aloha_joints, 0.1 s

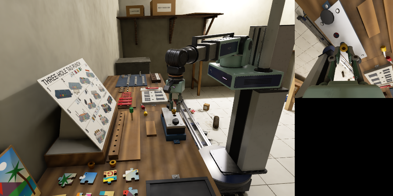R joints -40 90 63 63 0 -90 -19, 498 379 105, 0 0 -100, 86 -50 0, 21. Torso joints 687. Base. Camera 648 1079 443, -3 -93 -37, -100 5 -3
[-0.703, 1.564, 0.063, 0.063, -0.002, -1.563, -0.340, 0.22, 0.687, 0.000, 0.000, 0.000]

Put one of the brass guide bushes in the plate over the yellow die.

[-0.709, 1.558, 0.063, 0.063, 0.002, -1.558, -0.334, 0.13, 0.687, 0.000, 0.000, 0.000]
